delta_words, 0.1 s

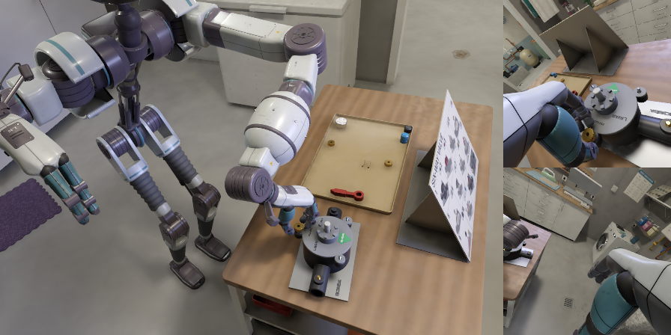R -408 501 491, 0 100 0, 77 0 -64, 119, tips 21 -14 152, 30 130 154, 6 130 155. L 24 873 658, 0 100 0, -86 0 -51, 30, tips 22 -33 153, 34 -83 154, 9 -84 154. Base. Camera 1795, -8 69 72, 99 12 0

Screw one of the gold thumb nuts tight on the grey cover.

R right 0 L right 0 tipaway 0 close 2t500498500i500501500m500502500 B500500500
